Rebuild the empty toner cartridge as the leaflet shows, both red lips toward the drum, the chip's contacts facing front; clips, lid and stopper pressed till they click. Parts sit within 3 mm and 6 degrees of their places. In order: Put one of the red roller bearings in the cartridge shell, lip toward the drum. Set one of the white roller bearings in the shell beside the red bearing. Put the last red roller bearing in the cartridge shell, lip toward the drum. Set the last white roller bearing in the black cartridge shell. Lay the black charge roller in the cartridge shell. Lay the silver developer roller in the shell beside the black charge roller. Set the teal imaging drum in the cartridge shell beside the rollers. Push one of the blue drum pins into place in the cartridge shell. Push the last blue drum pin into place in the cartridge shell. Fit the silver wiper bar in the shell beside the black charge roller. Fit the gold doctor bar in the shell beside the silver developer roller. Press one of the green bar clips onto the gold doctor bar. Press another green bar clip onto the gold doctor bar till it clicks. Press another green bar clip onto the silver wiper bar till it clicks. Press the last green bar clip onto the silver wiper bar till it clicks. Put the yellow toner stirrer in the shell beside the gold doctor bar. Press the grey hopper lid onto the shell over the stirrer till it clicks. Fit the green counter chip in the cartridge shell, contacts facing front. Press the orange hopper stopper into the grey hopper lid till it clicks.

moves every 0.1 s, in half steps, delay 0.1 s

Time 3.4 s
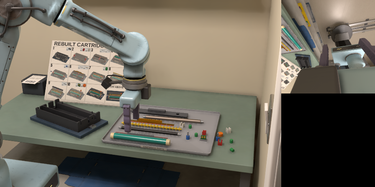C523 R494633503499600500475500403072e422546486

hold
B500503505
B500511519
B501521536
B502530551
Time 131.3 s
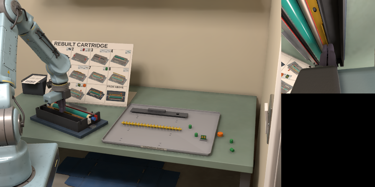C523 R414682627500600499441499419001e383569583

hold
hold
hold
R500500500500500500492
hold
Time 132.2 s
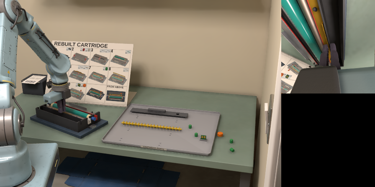C523 R414682627500600499441499419006e383569583

R504468502
R514452499500496500500
R530446497500490500514
R566458494502480498500
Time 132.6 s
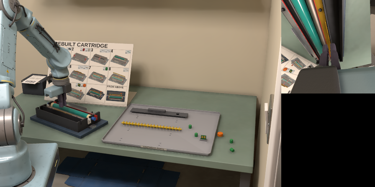C523 R416674627500600499443499418006e384566580

R599478488504470498500
R617494489504464496500
R619502488502462496500
R619508488502462496500
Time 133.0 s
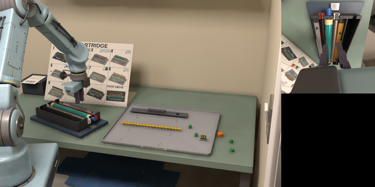C523 R441670625502600502467502406020e401563577

R619510486504464496500e577518505
R617510487503464494500e575520503
R617510489501462494500e582524498
R621510488501462494500
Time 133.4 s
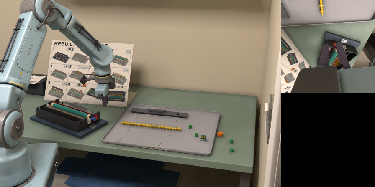C523 R464672622504600505491505401020e414566578

R619510488501464494500
R619510486501464494500
R617510487501464494500
R617510489501462494500
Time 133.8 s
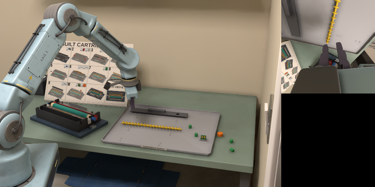C523 R494675619506600507523506403020e438575575

R615510489499462492500
R619510488499464492500
R617510489501464494500
R617512487501464492500
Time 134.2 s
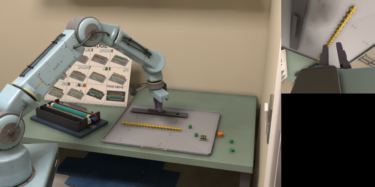C523 R520677617508599510550504414020e456588570

R611516489499466492500
R598520493499470494500
R584526492499474494500
R550528497502484496500
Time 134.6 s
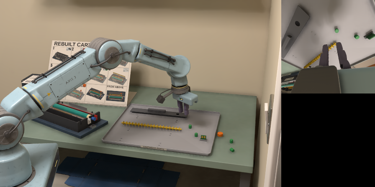C523 R542682614510599512569501428020e470606567

R524530500500492498500
R508520501500498498500
hold
hold
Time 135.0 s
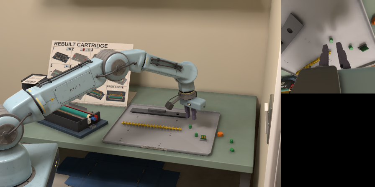C523 R545686614511599512571500430020e473611566

hold
R498518500
R500534500
R502540500
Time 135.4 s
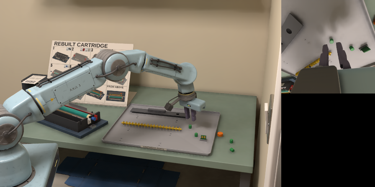C523 R545690614511599512571500430020e473613567

R502532498
R502526496
R504518498
hold
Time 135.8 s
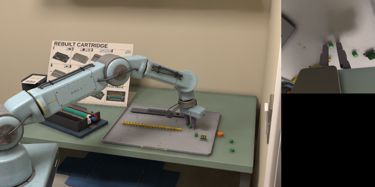C523 R546695614511599512571500430020e474616567

R500504500
R500500498500500500480
hold
R500500500
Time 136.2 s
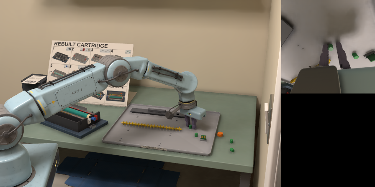C523 R546696613511599512571501430012e474617567

hold
hold
hold
hold
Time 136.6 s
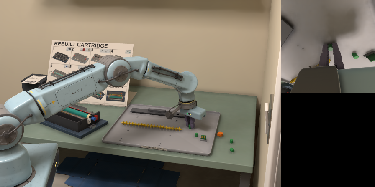C523 R546696614511599512571500430011e474617567

hold
R500478500
R494454501
R468440501
R438442502500498500500
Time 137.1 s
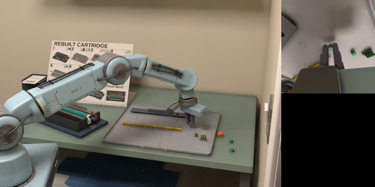C523 R545689614511599512571500430011e472609566

R414456504500496500500
R402474503
R390484505498496500500e433416509
R382488503498494500500e429422509
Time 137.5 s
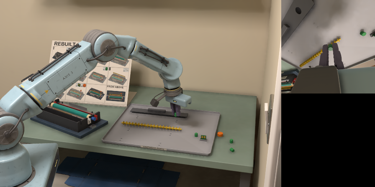C523 R525681614512599513573500431011e459588567

R376490504e428428507
R378492504500496502500e432438505
R376494506500496502500
R376492506500496502500
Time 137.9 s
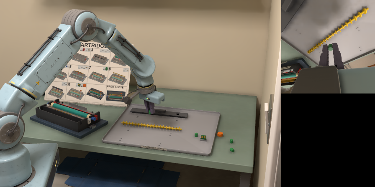C523 R498679615511599513575500434011e443573568

R378492506500496500500
R376492506498494500500
R374492506
R378492506500496502500
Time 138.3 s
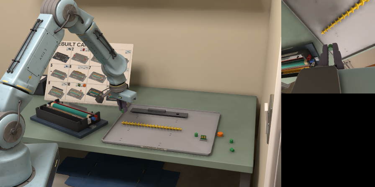C523 R474677617511599513577500436011e431566568

R376494506500494502500
R378494506
R386500505500496500500
R400508504500496500500
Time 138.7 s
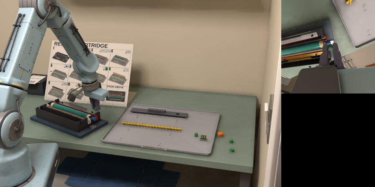C523 R446675618510599513579500439011e414559569

R426518503
R458526502500498500500
R484522502
R496510500
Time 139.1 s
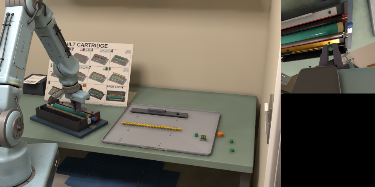C523 R430679618510599513580500440011e405560572

hold
hold
R500506500
R500510500
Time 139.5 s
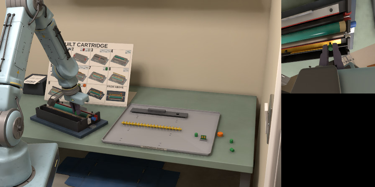C523 R429680618510599513580500441011e405560572

R500512500
R500510500
R500512500
R502512500
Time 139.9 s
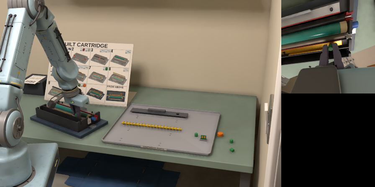C523 R429683618510599514581500441011e406561574

R502516500
R500516500
R500522500
R500530500498500500500
